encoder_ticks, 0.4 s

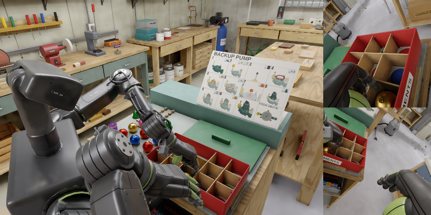R joints 145 78 -72 142 -59 108 -110, 218 -260 1124, 0 0 -100, 100 0 0, 96, tips 15 -12 123, 21 106 124, 4 106 125, -13 107 122, -28 104 102. L joints 108 18 -102 116 65 -65 85, 415 -56 936, -3 -6 -100, -92 40 0, 30, tips 15 -16 124, 15 -77 125, 6 -45 66, -9 -41 59, -21 -41 53. Torso joints 344. Base. Camera 72 -526 1531, 41 77 -48, 87 -49 -3
3694,2936,1230,3666,1381,3275,794,96,15,-12,123,21,106,124,4,106,125,-13,107,122,-28,104,102,3272,2255,888,3369,2791,1304,3012,30,15,-16,124,15,-77,125,6,-45,66,-9,-41,59,-21,-41,53,344,0,0,2048

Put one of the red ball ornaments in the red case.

3695,2936,1230,3666,1382,3275,794,96,15,-12,123,21,106,124,4,106,125,-13,107,122,-28,104,102,3301,2271,918,3367,2843,1289,2980,31,15,-16,124,15,-77,125,6,-43,73,-9,-40,64,-21,-40,55,344,0,0,2048
